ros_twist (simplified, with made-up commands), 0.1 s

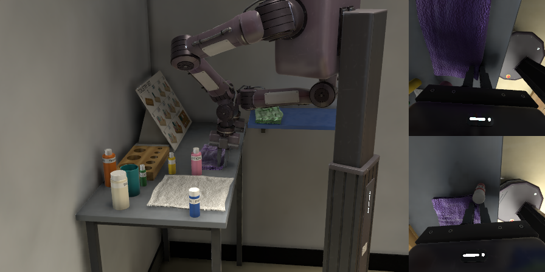R 453 -120 19, 9 5 -99, -88 -46 -10, 12. L 370 53 18, 9 5 -99, -88 -47 -10, 13. Base. Camera -556 1415 688, 56 -76 -32, -81 -59 -2

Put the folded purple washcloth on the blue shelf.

right_twist: {linear: {x: 0.018, y: 0.015, z: -0.002}, angular: {x: 0.01, y: 0.02, z: 0.00}}
right_gripper: {position: 0.006}
left_twist: {linear: {x: 0.012, y: 0.000, z: 0.001}, angular: {x: -0.01, y: 0.01, z: 0.03}}
left_gripper: {position: 0.006}
cmd_vel: {linear: {x: 0.000, y: 0.000}, angular: {z: 0.00}}
